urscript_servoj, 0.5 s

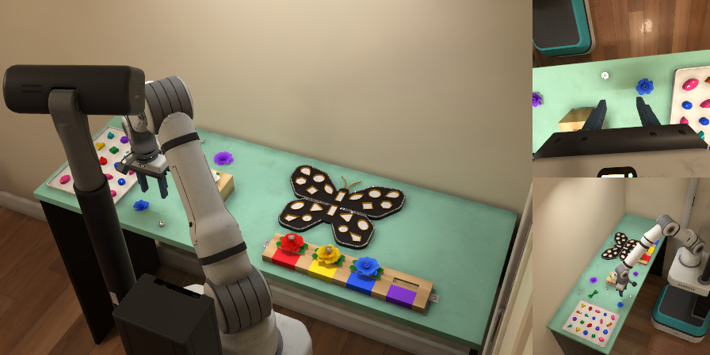R joints -53 38 96 -1 46 54, 403 453 85, 0 -1 -100, 1 100 -1, 53. Torso joints 462. Base. Camera -612 -449 1267, 66 36 -66, 44 -90 -5
servoj([-0.9265, 0.6712, 1.6781, -0.0106, 0.7942, 0.9451])
rq_move(131)
set_torso([0.462])
set_base([0.000, 0.000, 0.0000])

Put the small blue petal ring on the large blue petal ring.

servoj([-0.9865, 0.8258, 1.5009, -0.0090, 0.8138, 0.9783])
set_base([0.000, 0.000, -0.0001])
